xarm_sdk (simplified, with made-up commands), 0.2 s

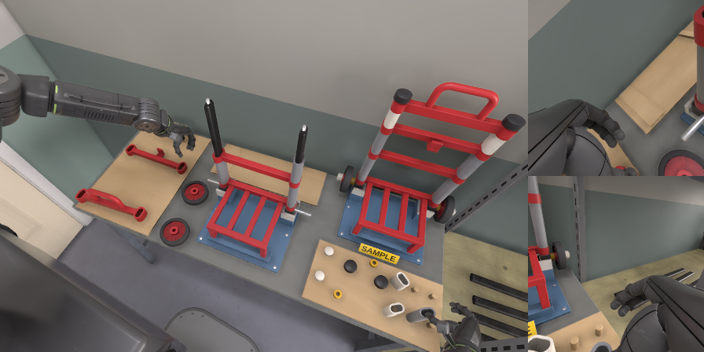R 457 -555 133, 46 36 -81, 67 -74 5, 54, tips 13 6 105, 20 73 106, 5 72 105, -8 34 56, -18 33 50. L 548 271 188, -21 -7 -97, -98 2 21, 31, tips 13 -17 104, 20 -61 106, 6 -61 105, -9 -34 55, -18 -33 50. Base. Camera 154 -222 890, 50 26 -83, 46 -89 0
right.set_servo_cartesian([456.8, -555.5, 133.4, 176.2, -35.3, 44.4])
right.set_gripper_position(565)
right.move_thumb(13.0, 6.3, 104.6)
right.move_index(19.6, 72.6, 105.8)
right.move_middle(5.4, 72.3, 105.3)
right.move_ring(-8.3, 34.0, 55.6)
right.move_little(-17.7, 33.2, 50.1)
left.set_servo_cartesian([548.4, 270.6, 188.1, 167.6, -4.2, -90.3])
left.set_gripper_position(332)
left.move_thumb(12.6, -17.2, 104.3)
left.move_index(19.9, -61.3, 105.5)
left.move_middle(5.6, -61.2, 105.3)
left.move_ring(-8.7, -34.2, 55.4)
left.move_little(-17.7, -33.0, 49.6)
base.move(0.0, 0.0, 0.0)

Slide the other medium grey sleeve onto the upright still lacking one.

right.set_servo_cartesian([432.2, -557.2, 119.3, 178.8, -34.7, 38.9])
right.set_gripper_position(562)
right.move_thumb(13.3, 6.2, 104.6)
right.move_index(19.6, 72.8, 105.8)
right.move_middle(5.4, 71.6, 105.3)
right.move_little(-17.5, 33.2, 50.2)
left.set_servo_cartesian([548.6, 270.6, 188.0, 167.6, -4.2, -90.3])
left.move_thumb(12.7, -16.5, 104.3)
left.move_index(19.9, -61.5, 105.5)
left.move_middle(5.6, -60.9, 105.2)
left.move_ring(-8.7, -34.2, 55.5)
left.move_little(-18.1, -33.0, 49.1)
